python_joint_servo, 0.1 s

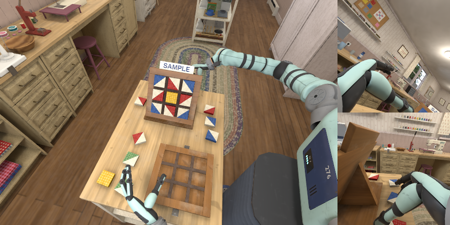R joints 27 72 -10 94 99 -50 49, 577 -371 137, 19 61 -77, 97 -22 7, 61, tips 13 -11 103, 13 89 104, 5 37 63. L joints 25 60 -21 112 44 12 94, 537 189 255, 22 -97 14, -92 -25 -29, 81, tips 13 10 103, 18 -89 104, 3 -89 105. Torso joints 206. Base. Camera 430 315 705, 22 -59 -77, -92 -38 3
right.servo_j([0.468, 1.253, -0.182, 1.647, 1.720, -0.874, 0.856])
right.gripper.move(0.061)
right.move_thumb(0.013, -0.011, 0.103)
right.move_index(0.013, 0.089, 0.104)
right.move_middle(0.005, 0.037, 0.063)
left.servo_j([0.442, 1.055, -0.369, 1.963, 0.769, 0.210, 1.633])
left.gripper.move(0.081)
left.move_thumb(0.013, 0.010, 0.103)
left.move_index(0.018, -0.089, 0.104)
left.move_middle(0.003, -0.089, 0.105)
torso.move(0.206)
base.move(0.000, 0.000, 0.000)

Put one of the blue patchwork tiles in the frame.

right.servo_j([0.468, 1.245, -0.186, 1.634, 1.781, -0.913, 0.874])
right.move_thumb(0.013, -0.010, 0.103)
left.servo_j([0.443, 1.054, -0.370, 1.962, 0.769, 0.212, 1.633])
